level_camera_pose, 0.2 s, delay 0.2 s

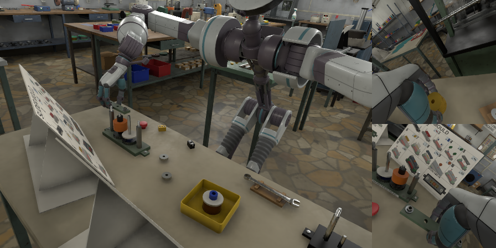R -281 452 1000, 0 100 0, -67 0 -74, 24, tips 22 35 153, 30 79 155, 6 80 155. L 310 434 0, 1 100 0, 16 0 99, 41, tips 21 -26 153, 31 -88 155, 5 -86 154. Base. Camera 514, 3 47 88, 100 -7 0
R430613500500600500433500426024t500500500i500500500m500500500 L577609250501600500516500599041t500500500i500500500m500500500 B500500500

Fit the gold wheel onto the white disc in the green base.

R430613500500600500433500426009t501523494i499485496m500492497 L573586258500600500519500598026t501482497i499512497m500506498
